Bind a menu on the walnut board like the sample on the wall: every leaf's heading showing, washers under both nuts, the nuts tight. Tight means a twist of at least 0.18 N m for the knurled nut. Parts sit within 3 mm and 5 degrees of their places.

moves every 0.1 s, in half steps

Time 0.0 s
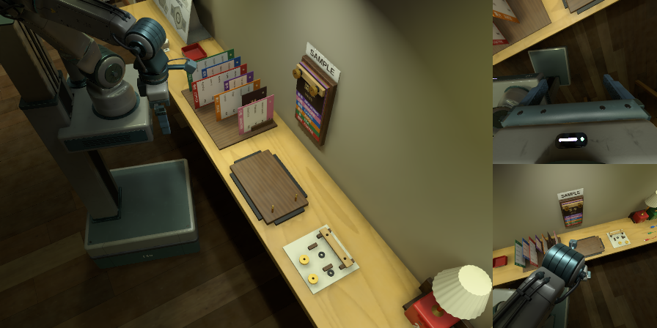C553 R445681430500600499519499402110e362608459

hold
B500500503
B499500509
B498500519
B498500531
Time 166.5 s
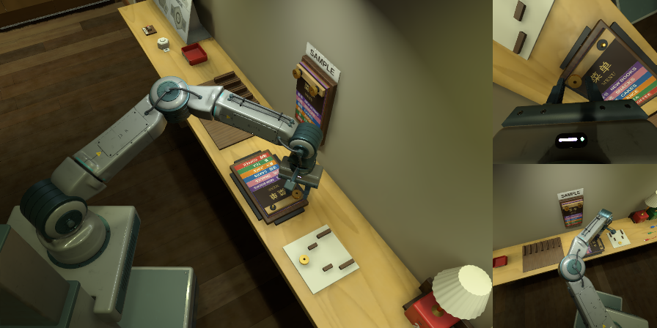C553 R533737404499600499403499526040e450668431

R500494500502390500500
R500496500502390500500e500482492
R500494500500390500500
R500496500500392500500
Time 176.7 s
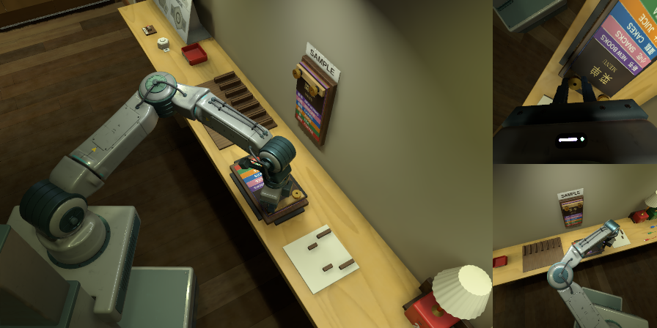C553 R515738394499600500533501594024e441672441

R500502502500498500511
hold
hold
hold
R500498500500492500500
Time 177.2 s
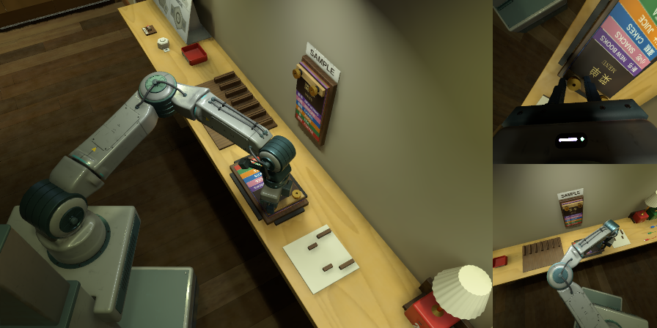C553 R515738394499600500533501595035e441672441

R500500500500454500500e502498498
R500500500500412500500
R500500498500388500500e500486496
R498498498502382500500
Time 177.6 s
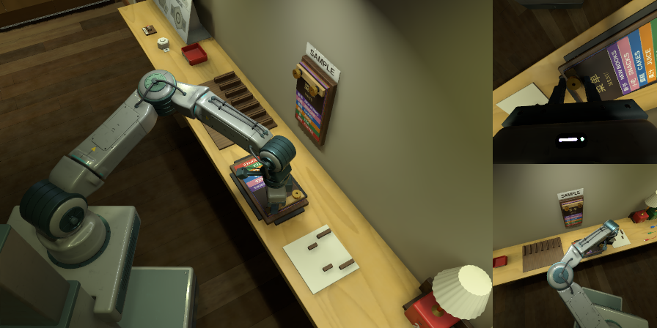C553 R515738394499600500484500599035e441670440

R500500498502382500500e500478492
R500500500500382500500
R500500500500382500500e498476492
R500498500500380500500
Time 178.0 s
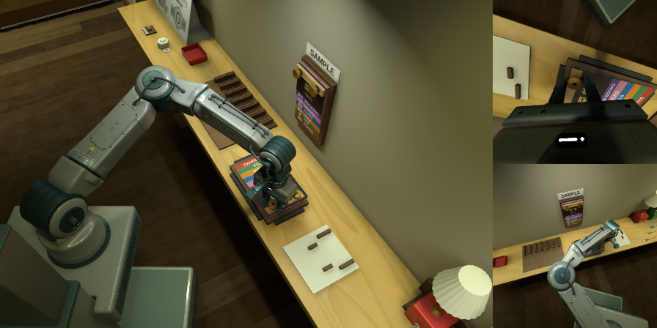C553 R515738394499600500417499555035e441665438

R500500498500382500500e500474490
R500500500502382500500
R500500500502382500500e500474488
R500500500502382500500
